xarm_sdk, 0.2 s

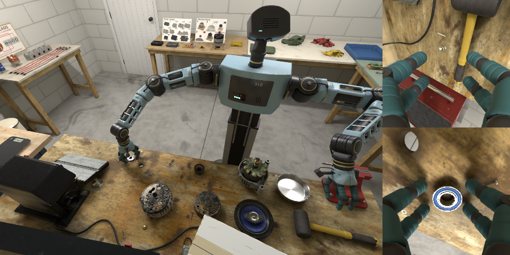R 467 -556 17, 0 0 -100, 73 -69 0, 45, tips 18 -31 131, 19 31 131, -19 30 131, -19 -31 131. L 452 419 202, 48 23 -85, -83 -21 -52, 47, tips 19 32 131, 19 -31 131, -19 -31 131, -19 31 131. Base. Camera 932 42 885, -66 -29 -69, -38 93 -3
right.set_servo_cartesian([467.0, -556.3, 16.9, -179.7, -0.1, 46.6])
right.set_gripper_position(344)
right.move_thumb(18.4, -30.5, 130.6)
right.move_index(18.6, 30.9, 130.7)
right.move_middle(-18.6, 30.5, 130.6)
right.move_ring(-18.6, -30.9, 130.9)
left.set_servo_cartesian([451.8, 418.9, 201.8, -148.3, 5.5, -72.6])
left.set_gripper_position(360)
left.move_thumb(18.8, 32.2, 131.3)
left.move_index(18.6, -31.3, 130.7)
left.move_middle(-18.6, -31.2, 130.7)
left.move_ring(-18.6, 31.5, 131.0)
base.move(0.0, 0.0, 0.0)

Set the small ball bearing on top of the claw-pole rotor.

right.set_servo_cartesian([467.0, -556.4, 17.0, -179.7, -0.2, 46.5])
right.set_gripper_position(291)
right.move_thumb(18.4, -26.5, 130.6)
right.move_index(18.6, 26.9, 130.6)
right.move_middle(-18.6, 26.5, 130.6)
right.move_ring(-18.6, -25.9, 130.9)
left.set_servo_cartesian([451.8, 419.1, 201.7, -148.3, 5.4, -72.6])
left.move_index(18.6, -30.9, 130.8)
left.move_middle(-18.6, -31.5, 130.7)
left.move_ring(-18.6, 31.5, 131.1)
base.move(0.0, -0.1, 0.0)
